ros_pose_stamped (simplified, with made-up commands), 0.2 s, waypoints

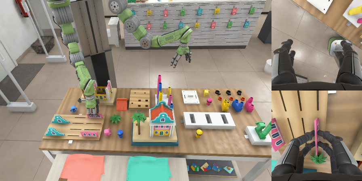R 521 -222 57, 11 -6 -99, -87 48 -12, 1, tips 19 -8 148, 18 9 148, -18 9 147, -18 -9 147. L 464 538 202, 0 0 -100, 0 -100 0, 126, tips 18 74 147, 18 -74 147, -18 -74 147, -18 74 147. Base. Camera 1361 -267 986, -67 30 -68, 44 90 -4
right_pose: {position: {x: 0.5214, y: -0.2224, z: 0.0570}, orientation: {x: -0.506, y: 0.860, z: -0.054, w: 0.032}}
right_gripper: {position: 0.0009}
right_thumb: {thumb_x: 0.0185, thumb_y: -0.0084, thumb_z: 0.1475}
right_index: {index_x: 0.0184, index_y: 0.0085, index_z: 0.1480}
right_middle: {middle_x: -0.0184, middle_y: 0.0089, middle_z: 0.1472}
right_ring: {ring_x: -0.0184, ring_y: -0.0088, ring_z: 0.1474}
left_pose: {position: {x: 0.4636, y: 0.5380, z: 0.2019}, orientation: {x: 1.000, y: 0.000, z: 0.000, w: 0.000}}
left_gripper: {position: 0.1261}
left_thumb: {thumb_x: 0.0184, thumb_y: 0.0740, thumb_z: 0.1466}
left_index: {index_x: 0.0184, index_y: -0.0741, index_z: 0.1465}
left_middle: {middle_x: -0.0184, middle_y: -0.0741, middle_z: 0.1465}
left_ring: {ring_x: -0.0184, ring_y: 0.0741, ring_z: 0.1465}
base: {forward: 0.0000, left: 0.0000, turn_left: 0.000}

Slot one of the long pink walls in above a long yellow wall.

right_pose: {position: {x: 0.5216, y: -0.2224, z: 0.0638}, orientation: {x: -0.505, y: 0.861, z: -0.050, w: 0.032}}
right_gripper: {position: 0.0000}
right_thumb: {thumb_x: 0.0185, thumb_y: 0.0093, thumb_z: 0.1378}
right_index: {index_x: 0.0184, index_y: -0.0176, index_z: 0.1329}
right_middle: {middle_x: -0.0184, middle_y: -0.0155, middle_z: 0.1330}
right_ring: {ring_x: -0.0184, ring_y: 0.0164, ring_z: 0.1331}
left_pose: {position: {x: 0.4638, y: 0.5378, z: 0.2019}, orientation: {x: 1.000, y: 0.000, z: 0.000, w: 0.000}}
base: {forward: 0.0004, left: -0.0002, turn_left: 0.001}
